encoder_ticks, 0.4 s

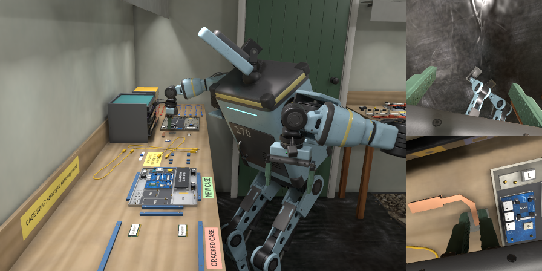R joints 114 136 -99 93 94 -72 -9, 59 -741 37, 5 -5 -100, -58 -82 1, 15. L joints 137 90 -92 135 -80 100 -106, 334 389 153, 0 0 -100, 47 -88 0, 110. Torso joints 364. Base. Camera 1128 1029 591, -57 -77 -28, -80 59 1
3340,3599,923,3112,3121,1226,1950,15,3605,3068,996,3581,1138,3187,840,110,364,0,0,2048

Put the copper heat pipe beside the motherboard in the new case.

3351,3592,889,3105,3112,1253,1951,15,3605,3068,996,3581,1138,3187,840,110,364,0,0,2048
